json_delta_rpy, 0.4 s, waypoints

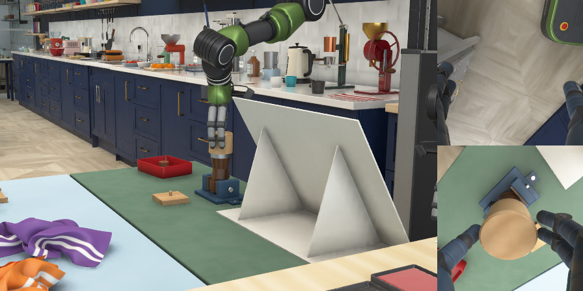R 591 -313 948, 0 1 -100, 88 48 1, 64, tips 0 -42 145, 12 39 146, -12 40 147. L 477 221 849, 0 0 -100, -100 0 0, 126, tips 0 75 145, 12 -74 147, -12 -74 147. Base. Camera 1747 592 1204, -77 -61 -18, -62 79 0

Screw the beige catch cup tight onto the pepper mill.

{"right": {"position": {"x": -1.1, "y": -0.7, "z": 1.5}, "rotation": {"roll": -0.7, "pitch": -0.1, "yaw": 60.2}, "thumb": {"thumb_x": 0.0, "thumb_y": -0.9, "thumb_z": 0.0}, "index": {"index_x": 0.0, "index_y": -0.3, "index_z": 0.1}, "middle": {"middle_x": 0.0, "middle_y": 0.3, "middle_z": 0.0}}, "left": {"position": {"x": -0.1, "y": -0.1, "z": 0.2}, "rotation": {"roll": 0.0, "pitch": -0.1, "yaw": 0.0}}, "base": {"forward": 0.0, "left": -0.1, "turn_left": 0.0}}
